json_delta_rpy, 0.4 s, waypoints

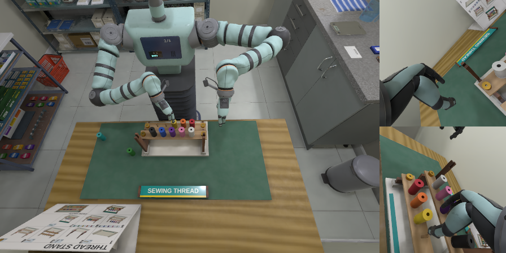R 375 33 175, 0 0 -100, 83 56 0, 33, tips 13 8 105, 13 71 105, 5 36 62. L 447 271 267, 0 -1 -100, -100 0 0, 25, tips 12 -13 104, 12 -65 105, 5 -36 62. Base. Camera 830 178 913, -48 -5 -88, -1 100 -5

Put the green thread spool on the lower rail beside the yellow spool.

{"right": {"position": {"x": -5.4, "y": -83.8, "z": 21.0}, "rotation": {"roll": 0.2, "pitch": 0.0, "yaw": -5.0}, "grip": 0.42, "thumb": {"thumb_x": 0.5, "thumb_y": -0.5, "thumb_z": -0.1}, "index": {"index_x": 0.1, "index_y": 0.5, "index_z": 0.0}, "middle": {"middle_x": 0.0, "middle_y": 0.1, "middle_z": 0.1}}, "left": {"position": {"x": -0.1, "y": -0.6, "z": 0.2}, "rotation": {"roll": 0.1, "pitch": 0.0, "yaw": 0.0}, "thumb": {"thumb_x": 0.1, "thumb_y": -0.5, "thumb_z": 0.0}, "middle": {"middle_x": 0.0, "middle_y": -0.2, "middle_z": -0.7}}, "base": {"forward": -0.1, "left": 0.0, "turn_left": 0.0}}
